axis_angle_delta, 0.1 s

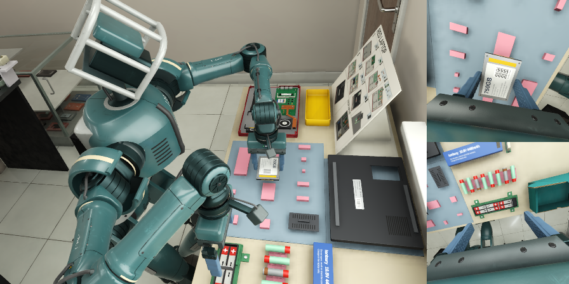R 351 -325 254, -1 0 -100, 0 -100 0, 110. L 395 79 61, 1 0 -100, -100 -3 -1, 69. Base. Camera 507 -690 866, -26 71 -66, 97 21 -15

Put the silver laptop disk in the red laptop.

right position: 0.0 0.0 0.0
left position: -1.5 5.2 0.0; rotation: 0.75 0.65 0.11 0.3; gripper: 6.4
base: 0.0 0.0 0.0
